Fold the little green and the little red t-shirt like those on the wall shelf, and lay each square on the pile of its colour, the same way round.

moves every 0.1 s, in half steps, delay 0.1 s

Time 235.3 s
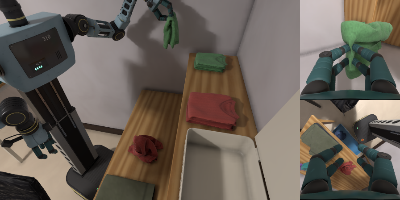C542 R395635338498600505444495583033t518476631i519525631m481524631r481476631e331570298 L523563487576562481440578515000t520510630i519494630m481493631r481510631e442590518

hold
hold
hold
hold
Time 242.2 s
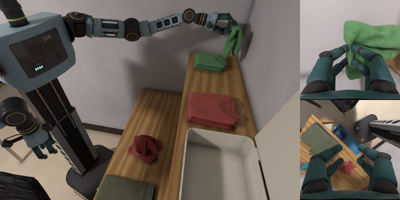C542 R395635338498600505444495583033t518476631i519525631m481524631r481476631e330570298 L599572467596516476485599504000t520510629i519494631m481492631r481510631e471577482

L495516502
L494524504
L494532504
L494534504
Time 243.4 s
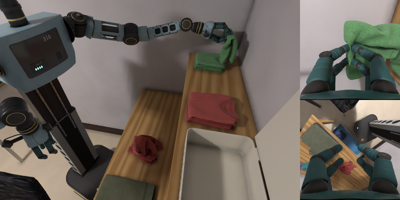C542 R395635338498600505444495583033t518476631i519525631m481524631r481476631e330570298 L596584469596517476483599504000t520510629i519494631m481492631r481510631e467586487

L462514507502500505500
L462516507502500505500
L459520508502500505500
L458522510501500507500
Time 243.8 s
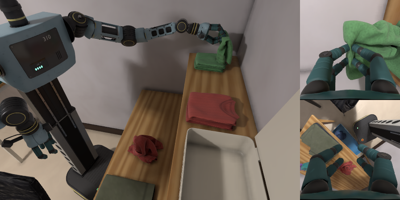C542 R395635338498600505444495583033t518476631i519525631m481524631r481476631e330570298 L590587471595521476480598505000t520510629i519494631m481492631r481510631e462590493

L458526510501502507500
L458526510503502508500e473512536
L459528508502500510500e474508535
L461530509502500510500
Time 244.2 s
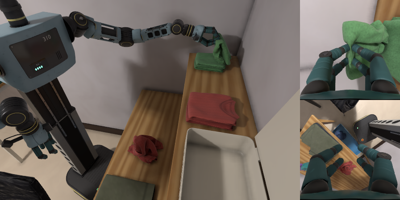C542 R395635338498600505444495583033t518476631i519525631m481524631r481476631e330570298 L585591472594524476476597506000t520510629i519494631m481492631r481510631e459593498

L462534507502500510500
L464534508503500512500
L464536508503500512500
L466534509503500512500
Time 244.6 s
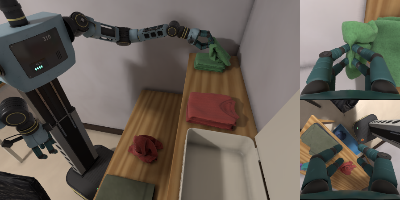C542 R395635338498600505444495583033t518476631i519525631m481524631r481476631e331570298 L578597474592532477469595508000t520510629i519494631m481492631r481510631e453594504

L468534508503502512500
L471532507503502512500
L473532506503500512500
L473532506503500512500
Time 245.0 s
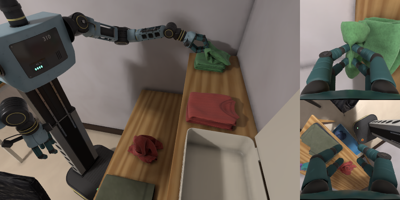C542 R395635338498600505444495583033t518476631i519525631m481524631r481476631e331570298 L573603475590538477463592509000t520510629i519494631m481492631r481510631e450595508

L474532504503500512500
L476528505503500512500
L481522505502500510500
L488514503501500507500
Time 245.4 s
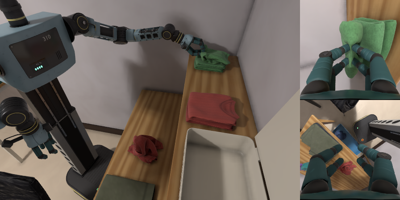C542 R395635338498600505444495583033t518476631i519525631m481524631r481476631e331570298 L569609476587545478457589511000t520510629i519494631m481492631r481510631e448595509

L490508502
hold
L496500500
hold
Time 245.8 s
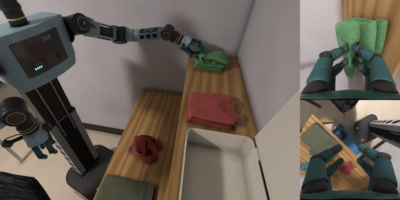C542 R395635338498600505444495583033t518476631i519525631m481524631r481476631e331570298 L568611476586547478454588511000t520510629i519494631m481492631r481510631e448595510

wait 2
L496498500
L491498500
L486500503
L483502504
L481504505
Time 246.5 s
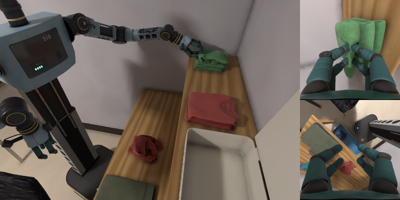C542 R395635338498600505444495583033t518476631i519525631m481524631r481476631e331570298 L567611476586547478454588511000t520510629i519494631m481492631r481510631e447595511

L478502506
L478504506
L481504505
L485504504
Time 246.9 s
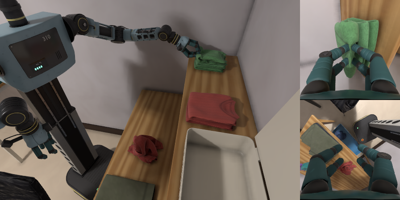C542 R395635338498600505444495583033t518476631i519525631m481524631r481476631e331570298 L564612477586547478455588511000t520510630i519494631m481492631r481510631e444595513

L488502503
hold
hold
hold
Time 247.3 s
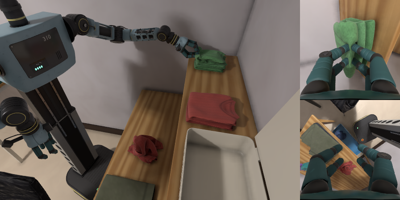C542 R395635338498600505444495583033t518476631i519525631m481524631r481476631e331570298 L563612478586547478454588511000t520510630i519494631m481492631r481510631e443595514

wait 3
L493498501
L490498502
L486500503
L483500504
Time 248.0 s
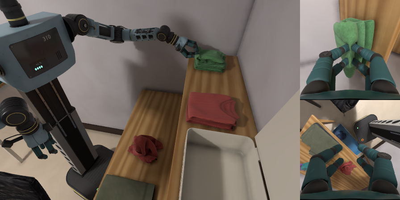C542 R395635338498600505444495583033t518476631i519525631m481524631r481476631e331570298 L562613478586547478454588511000t520510630i519494631m481492631r481510631e442595514

L479500504
L478500506
L476500505
L476500505
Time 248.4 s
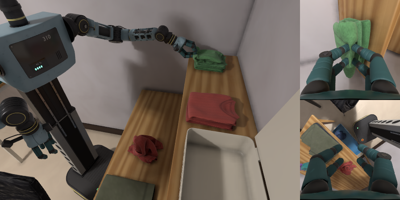C542 R395635338498600505444495583033t518476631i519525631m481524631r481476631e331570298 L559613479586547478455588511000t520510630i519494631m481492631r481510631e439596516

L476500505
L478500506
L482500505
L488498503
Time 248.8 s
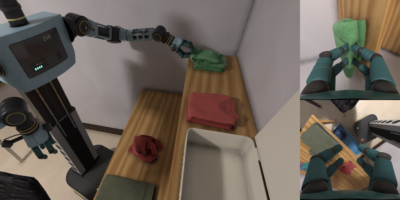C542 R395635338498600505444495583033t518476631i519525631m481524631r481476631e331570298 L556613479586547478454588511000t520510630i519494631m481492631r481510631e436597517

hold
L494498499
hold
hold
hold
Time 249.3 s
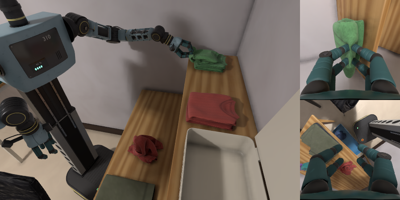C542 R395635338498600505444495583033t518476631i519525631m481524631r481476631e331570298 L555613480586547478454588511000t520510630i519494631m481492631r481510631e436597518

L497498501
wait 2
L498496499
L501494498
L505492498
L508490497
L510490498
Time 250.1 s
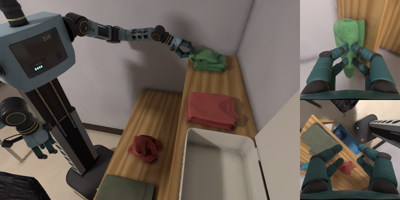C542 R395635338498600505444495583033t518476631i519525631m481524631r481476631e331570298 L555613479586547478454588511000t520509629i519494631m481492631r481510631e437596517

L512488497
L512490497
L513492495
L512496497
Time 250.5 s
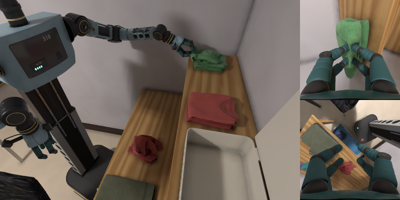C542 R395635338498600505444495583033t518476631i519525631m481524631r481476631e331570298 L558611479586547478454588511000t520509629i519494631m481492631r481510631e439595516

L515500496
L515500496
L515504496
L515506496
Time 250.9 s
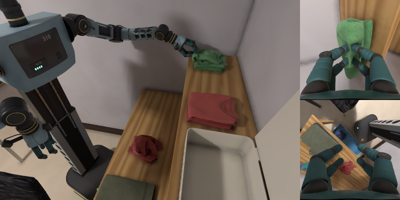C542 R395635338498600505444495583033t518476631i519525631m481524631r481476631e331570298 L561611478586547478454588511000t520509629i519494631m481492631r481510631e442595515

L515506496
L511506496
L506504496
L503502499
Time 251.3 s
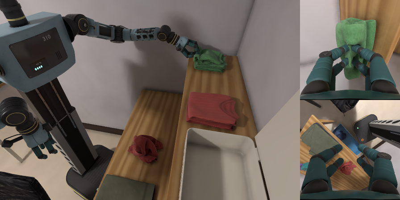C542 R395635338498600505444495583033t518476631i519525631m481524631r481476631e331570298 L563612477586547478454588511000t520509629i519494631m481492631r481510631e444595513

hold
hold
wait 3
L500500500
hold
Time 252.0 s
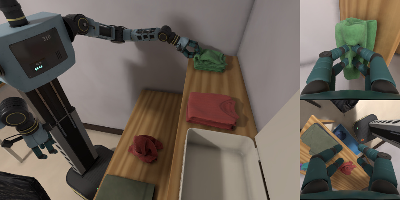C542 R395635338498600505444495583033t518476631i519525631m481524631r481476631e331570298 L564613477586547478454588511000t520509629i519494631m481492631r481510631e444595513

hold
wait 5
L501498498
L503498497
L508498497
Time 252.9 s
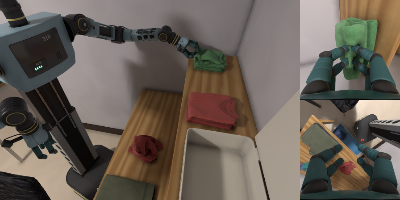C542 R395635338498600505444495583033t518476631i519525631m481524631r481476631e331570298 L565613477586547478454588511000t520509629i519494631m481492631r481510631e445595512

L512498497
L514498497
L515498496
L512498497
